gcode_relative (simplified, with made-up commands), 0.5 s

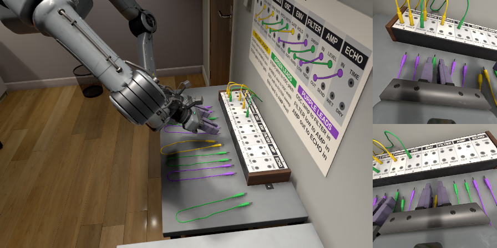R 471 -123 76, 81 2 -59, 3 -100 0, 16. L 460 27 41, 87 3 -50, 3 -100 0, 16. Base. Camera 337 -885 729, 3 78 -63, 100 -8 -5

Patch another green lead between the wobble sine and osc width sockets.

T2 G91 G1 X8.9 Y2.3 Z-19.1 A0.0 B0.0 C1.8 S16.1
